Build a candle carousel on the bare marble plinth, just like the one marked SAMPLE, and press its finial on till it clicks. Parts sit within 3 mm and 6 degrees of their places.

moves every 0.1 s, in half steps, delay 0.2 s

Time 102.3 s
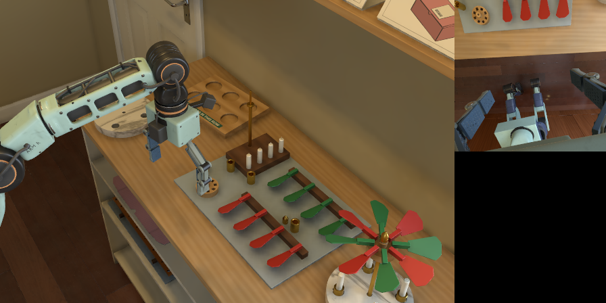C542 R468712470500600501573500431138e392671438

hold
B504501498
B513503493
B527507486
B540510479
B550512473
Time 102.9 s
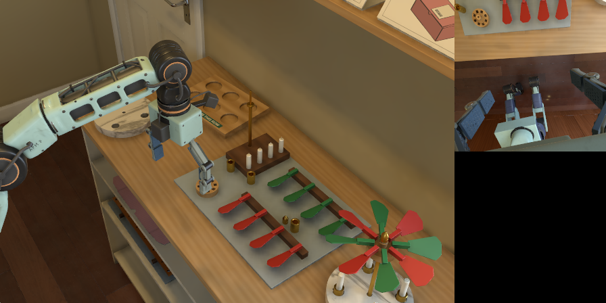C542 R472711472500600501571501430138e395671441

B557513470
B560513469
B559513469
B558513469
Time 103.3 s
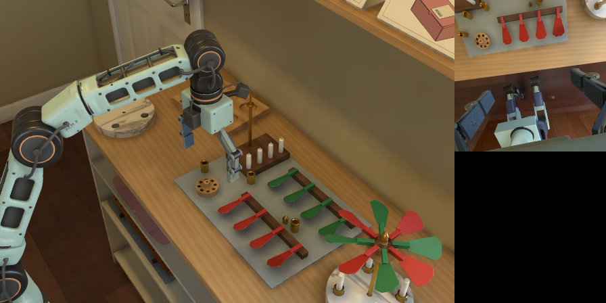C542 R490712483500600501565501424138e411671458

B550511473
B541509477
B530507483
B518505490
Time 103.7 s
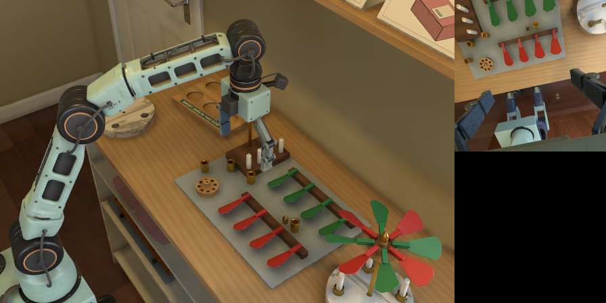C542 R508712490500600501558501419138e427671473

hold
hold
hold
hold
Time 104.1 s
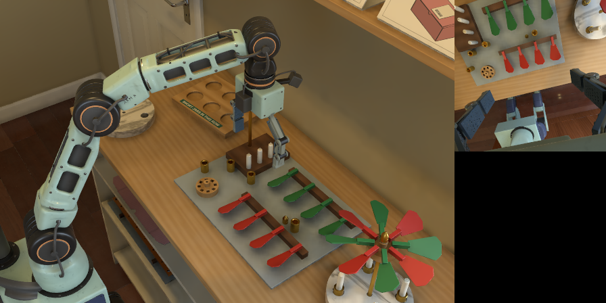C542 R511712491500600501557501418138e430671476

hold
hold
R491512514501500498460
R484528531503498497460
R471544550504496495460
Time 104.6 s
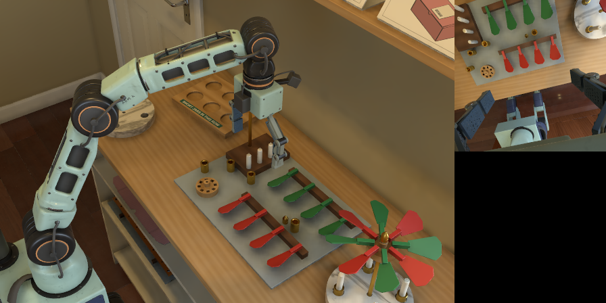C542 R511712491500600501557500418138e428670475

R465558562507496492460
R460564571507496490460
R457566574510494489460
R459566575510494489460
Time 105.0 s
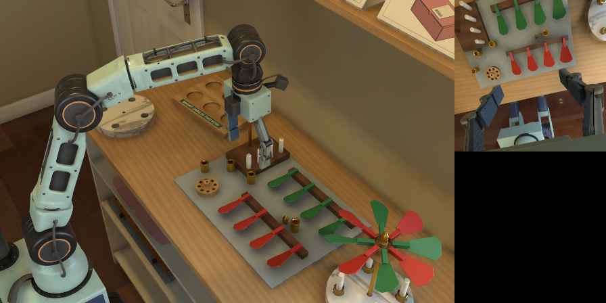C542 R504725505506600505559501419086e417666474

R459568575511494487464
R459568575513492487500
R457566574513492487500
R458566577513494487500
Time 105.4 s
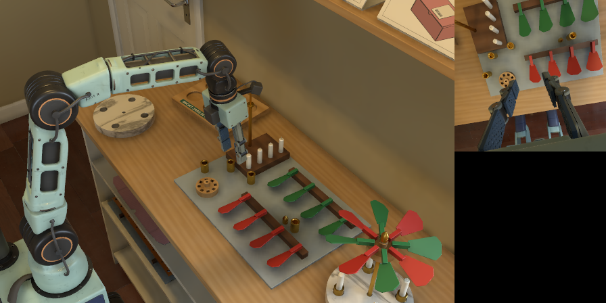C542 R495740522515598513563501422035e407663472

R458566577511494487500
R461564576510494489500
R461566576510494489500
R462568572509494490500
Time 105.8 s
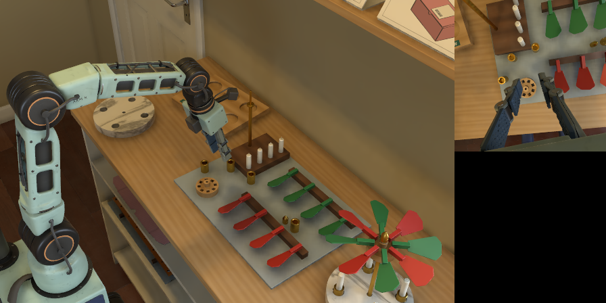C542 R485754538523595522567501425035e403663471

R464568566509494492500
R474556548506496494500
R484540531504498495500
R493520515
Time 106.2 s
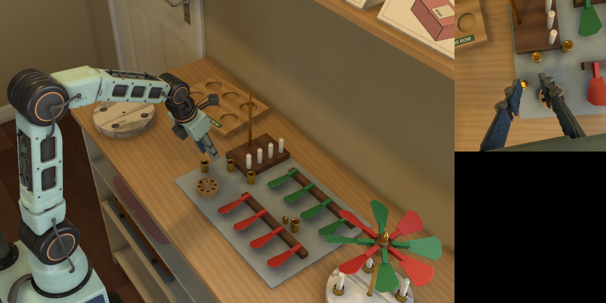C542 R478768552529592528569500428035e404663476

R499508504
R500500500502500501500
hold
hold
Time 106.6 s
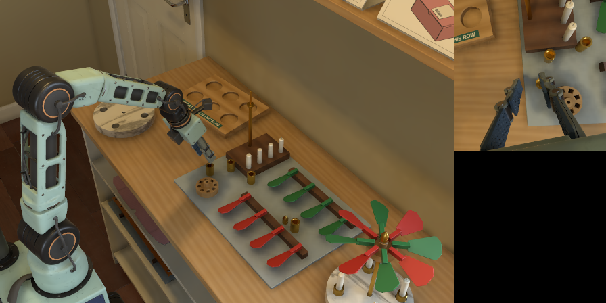C542 R477771554529591529569500428035e405664477

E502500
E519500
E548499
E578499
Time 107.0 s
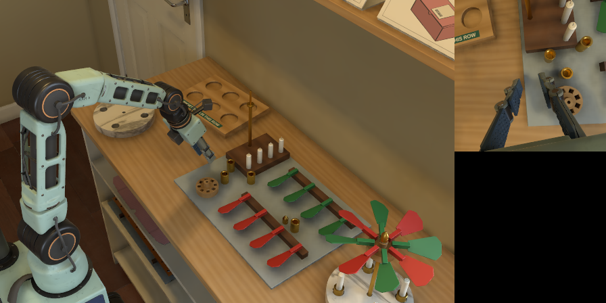C542 R477771554529591529569501428035e405664477

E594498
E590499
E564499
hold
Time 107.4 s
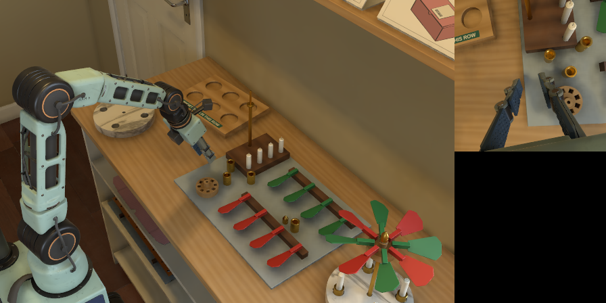C542 R477771554529591529569501428035e405664477

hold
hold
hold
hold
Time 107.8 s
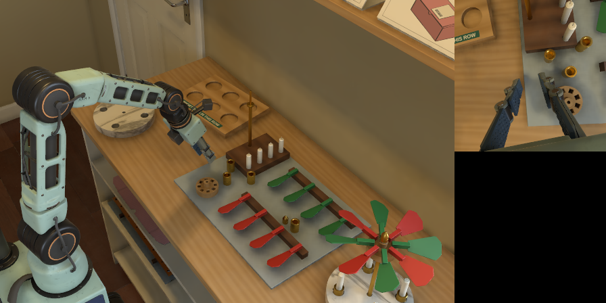C542 R477771554529591529569501428035e405664477

hold
R512496489
R524490479
R536486468
R542486463
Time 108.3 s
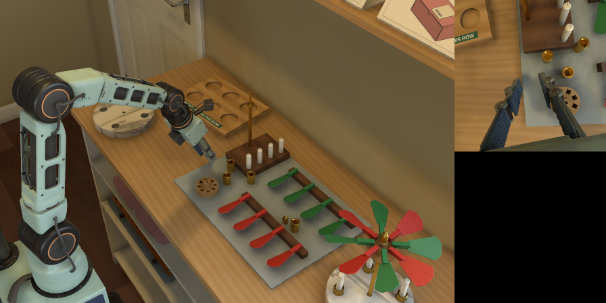C542 R479770552529591529569501428035e405664476

R545496460
R547506460
R539516468499500501500
R527518476
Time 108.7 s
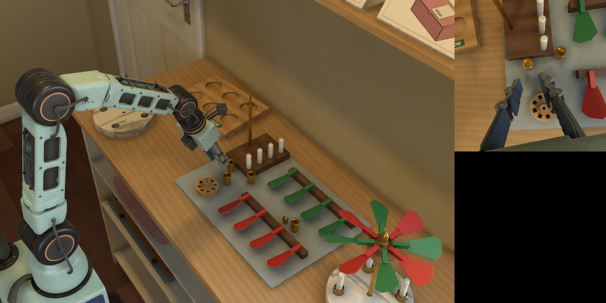C542 R490769542529591529570501428035e408664475

R513512488
hold
hold
hold
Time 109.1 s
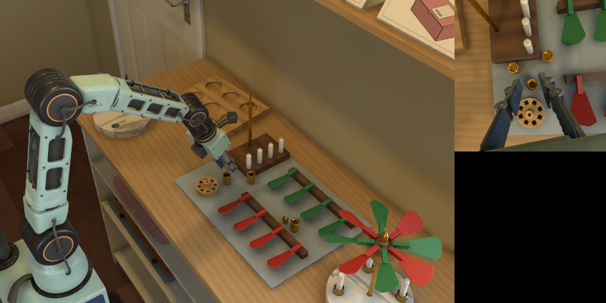C542 R493771540529591529570501428035e410664476

R500512500
R501524501
R501530501
R500524500
R500514500
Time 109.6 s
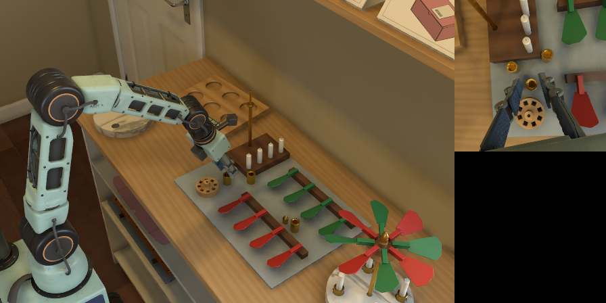C542 R493776540529591529569501428035e412665477

hold
hold
R500500500500500500465
hold
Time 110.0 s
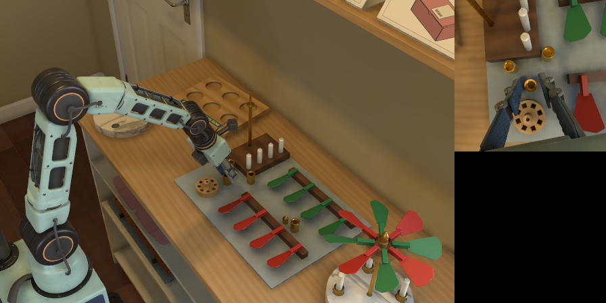C542 R493778540529591529569501428035e413665478

hold
hold
hold
hold
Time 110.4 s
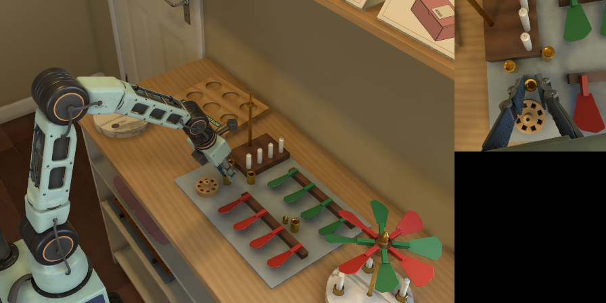C542 R493778540529591529569501428023e413665478

hold
hold
R500486500
R497470503
R487460515
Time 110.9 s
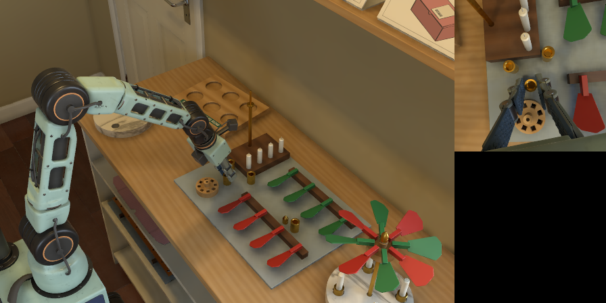C542 R493776540529591529569501428023e412665478

R474460533500498497500
R454458556499494499500
R441458571500494500500
R436464578500494500500
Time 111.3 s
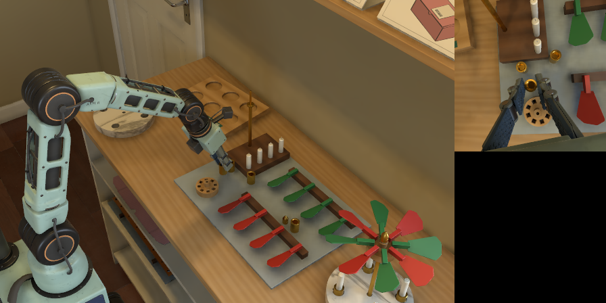C542 R485767549529591529571500430023e407664476

R433470581500492500500
R433474584500490500500
R435480582501490501500
R432484585501490501500
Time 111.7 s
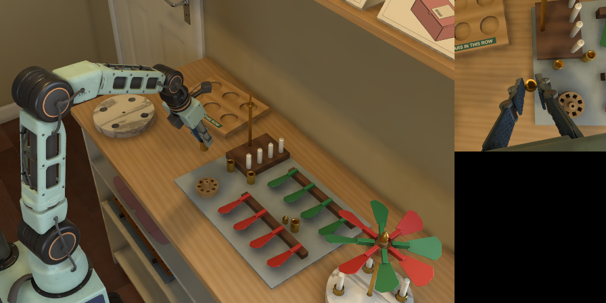C542 R473761564527591530575499434023e404664479

R432486585500490500500
R435490585500490500500
R432494588503490500500
R433498584503490500500
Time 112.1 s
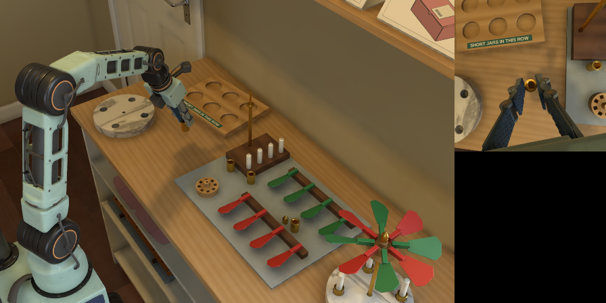C542 R458758583525592531579499439023e405666486

R430496586500490500500
R433498586500490500500
R433502586501490499500
R433502584501490499500
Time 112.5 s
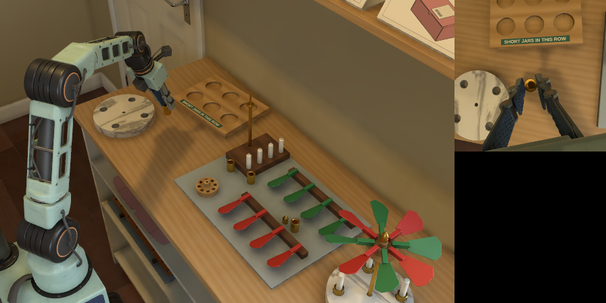C542 R443757602522592533584499445023e405669497

R432504582501490501500
R433508584501492501500
R432512585501492499500
R435520579501492499500
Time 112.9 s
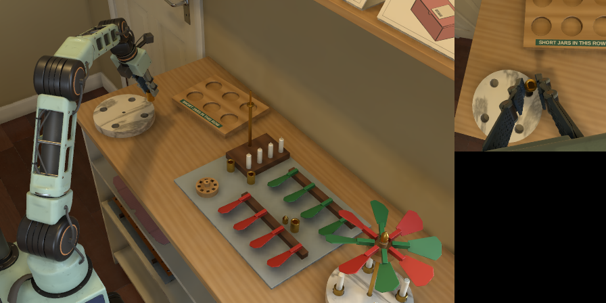C542 R428759620520592534587500451023e404677511

R439526572503492500500
R454530556
R471526536
R488514517
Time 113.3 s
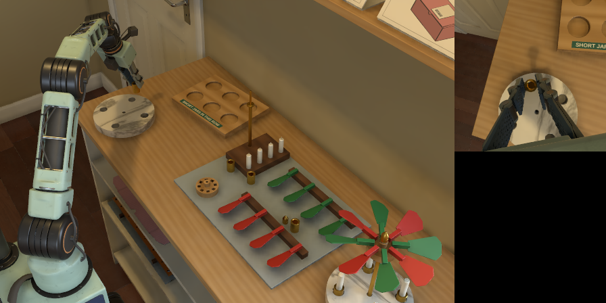C542 R414765636518592535589499455023e400686524

R496504504500498500500
hold
hold
hold
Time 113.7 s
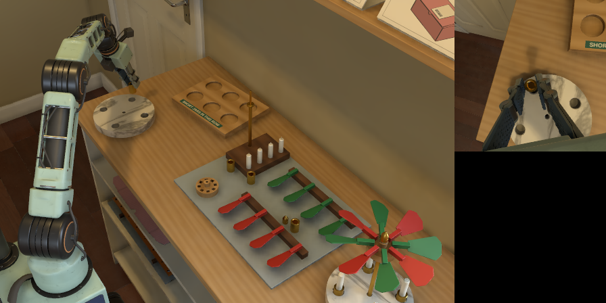C542 R413766638518592536590499456023e400688526

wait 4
R500500497
R499506496
R499508496
R497508497
R497508497
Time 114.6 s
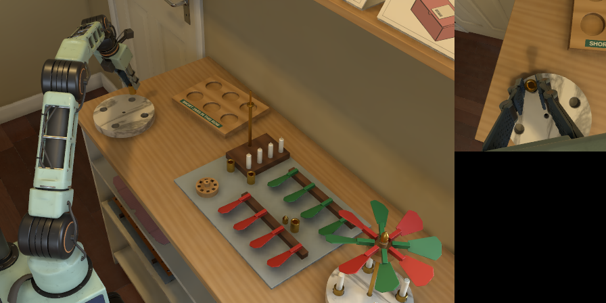C542 R413767637518592536590499456023e400688526

R499510496
R499510496
R499510496
R497510497
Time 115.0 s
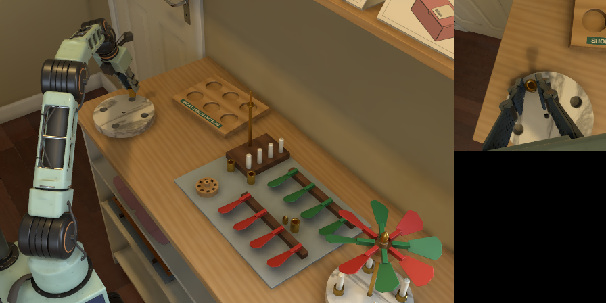C542 R413770636518592536590499456023e400688525

R497510497500500503500
R499510496
R500510497
R499510499
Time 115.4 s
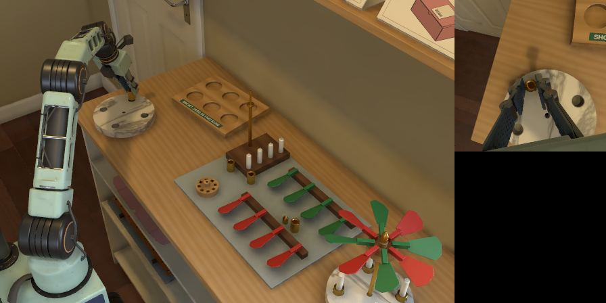C542 R412772635517592536590500456023e400687525

R499512499
R500512497
R500512500499500499500
R500510500
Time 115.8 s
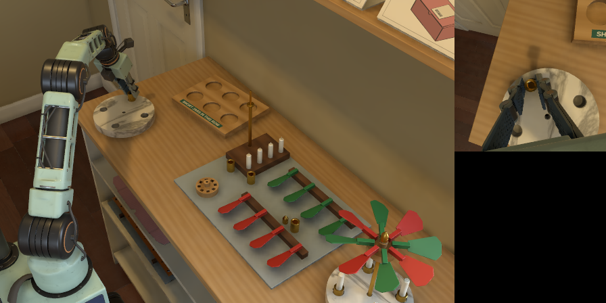C542 R412775635517592536590501456023e400688525

R501510499
R501510499
hold
hold
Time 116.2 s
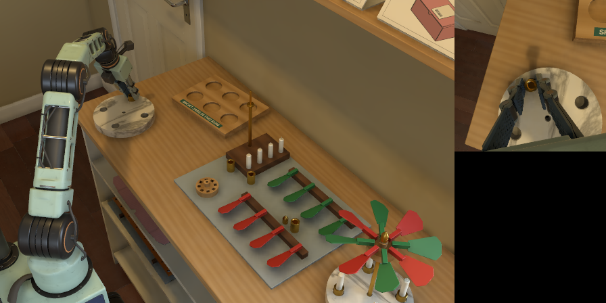C542 R412777635517592536590500456023e400688526

R501504499500500500512
hold
R500502500
hold
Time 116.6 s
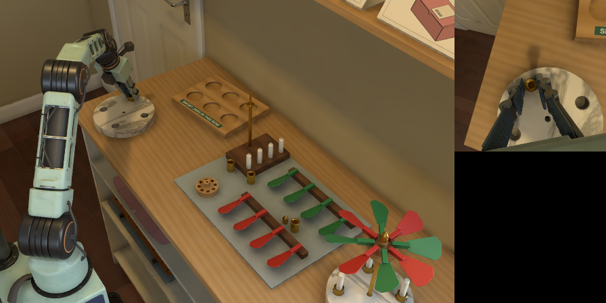C542 R412777635517592536590500456033e400688526

hold
hold
R500484500
R501466499
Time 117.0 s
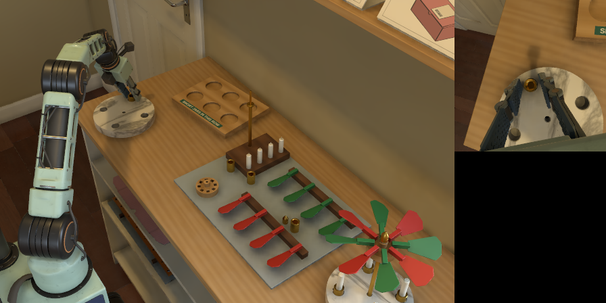C542 R412777635517592536590500456035e400688526

R512452489500502500500
R526450475500504500500
R546452453500506500500
R565458435500506500500
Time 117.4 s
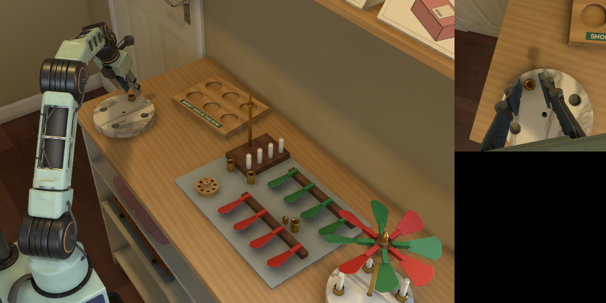C542 R415768633518592535589500455035e400685522

R575470425500508500500
R579482421499510501500
R578492422499510501500
R579498424499510499500
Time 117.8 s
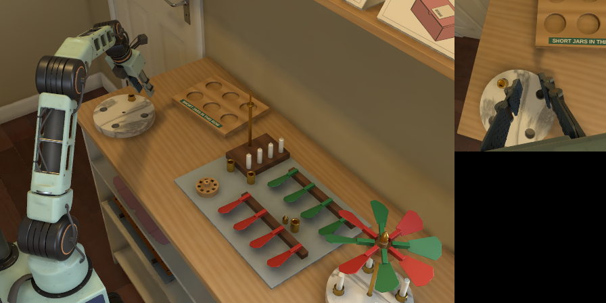C542 R430761617520592535586501449035e404675508

R579500424499510499500
R581502420500512500500
R581504420500512500500
R579504421500510500500
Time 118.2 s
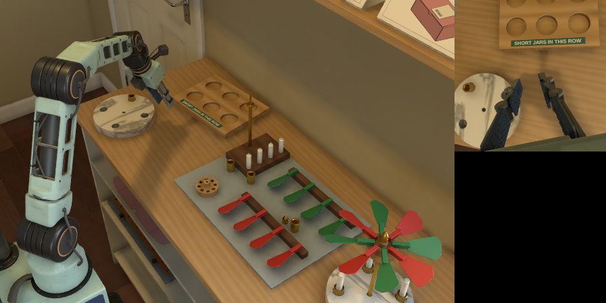C542 R448761600523591534582501443035e407670497

R581506420497510500500
R582506418497512500500
R578508422500512500500
R581508420500512500500
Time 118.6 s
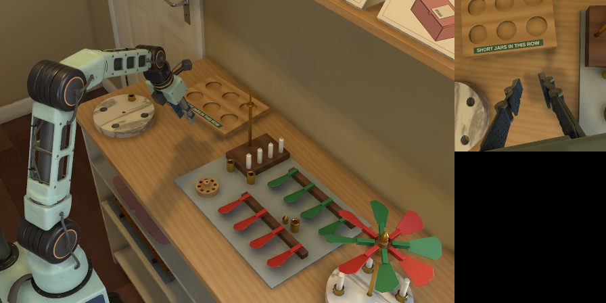C542 R468763581526591531576500436035e409667489

R579510421500510500500
R576514424500508500500
R576520424499508499500
R571524429499508499500
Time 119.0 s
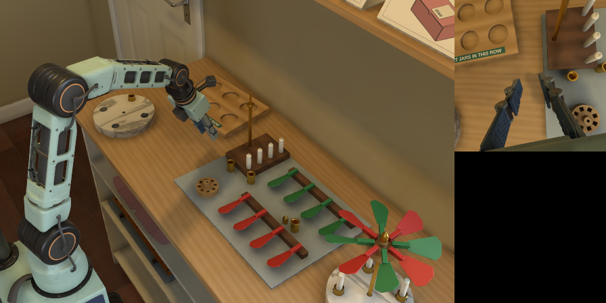C542 R483765566528591530572501431035e411666483

R555530444
R535528464500504500500
R516514485
hold
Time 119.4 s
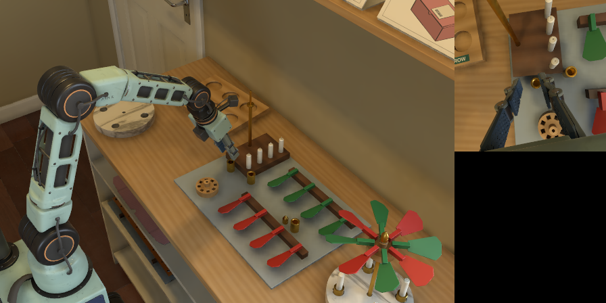C542 R495771554529591529569501428035e416667482

hold
hold
R500500500
R500504500
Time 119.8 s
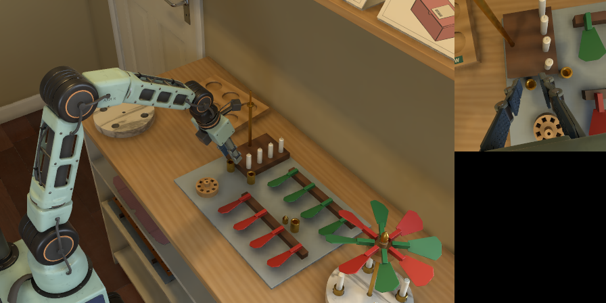C542 R496771553529591529569501428035e416667482

R499514501
R500526503
R500530503
R499526501
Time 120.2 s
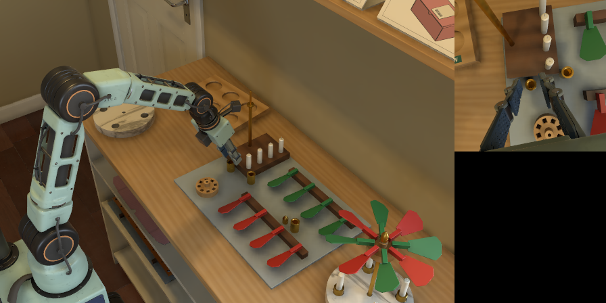C542 R496775554529591529569500428035e417668483

R499514501
R500504500
hold
R500500500500500500465
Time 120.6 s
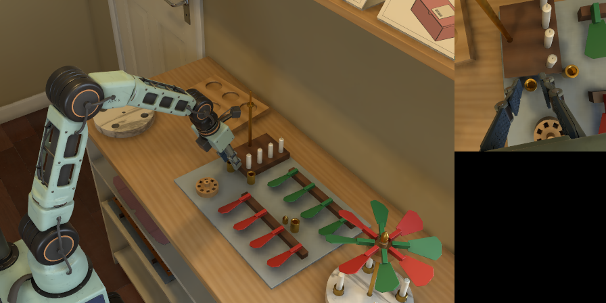C542 R495778554530591529569500428035e418668484

R500500500
hold
hold
hold
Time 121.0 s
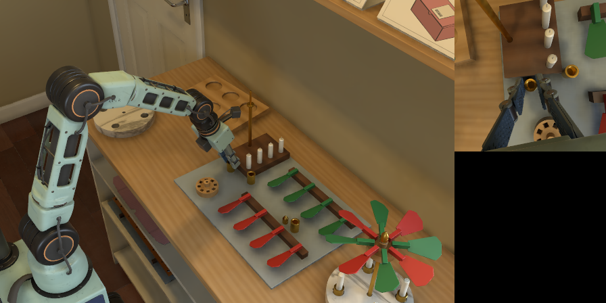C542 R495778554529591529569500428023e418668484

hold
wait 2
R500484500
R497466503500498500500
R481452515500496500500
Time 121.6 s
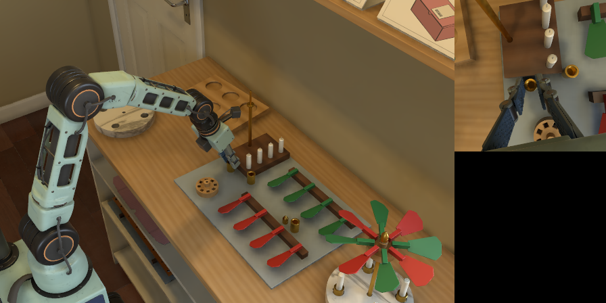C542 R495777554529591529569500428023e418668484

R464450532500496500500
R442452550500492500500
R428460564500490500500
R419472569500490500500
